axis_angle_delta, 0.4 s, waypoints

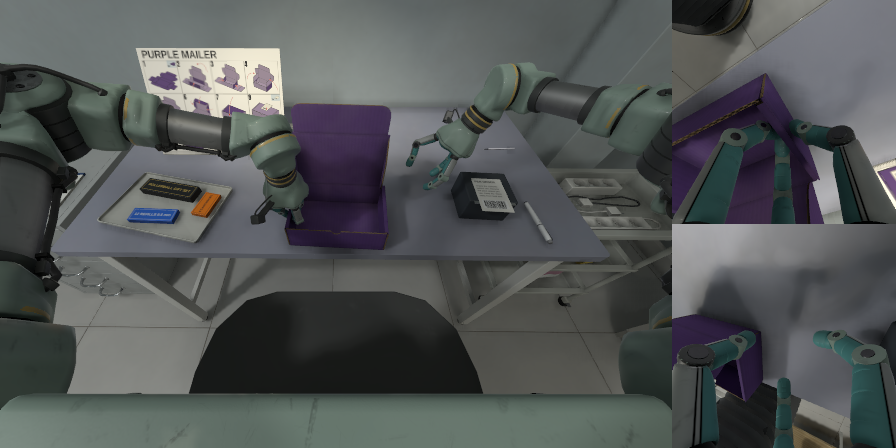R 597 -231 848, 0 42 -91, -50 -79 -37, 74, tips 0 -45 147, 39 23 146, -39 22 147. L 490 106 810, 17 1 -98, 1 100 1, 5, tips 0 14 145, 7 -5 143, -6 -6 143. Base. Head 0 53. Camera 101 -1 1290, 60 0 -80, 0 -100 0

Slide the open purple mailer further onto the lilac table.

right position: -0.1 0.0 0.0; rotation: 0.63 -0.77 -0.10 0.1; gripper: 7.4; thumb: 0.0 0.1 0.0; index: 0.0 0.0 0.0; middle: 0.0 0.0 0.0
left position: 0.0 -0.1 0.1; rotation: 0.53 -0.85 -0.03 0.1; gripper: 0.0; thumb: 0.0 -1.4 -0.7; index: -0.9 1.2 -0.7; middle: 0.7 1.3 -0.6
base: 2.5 3.0 -0.4
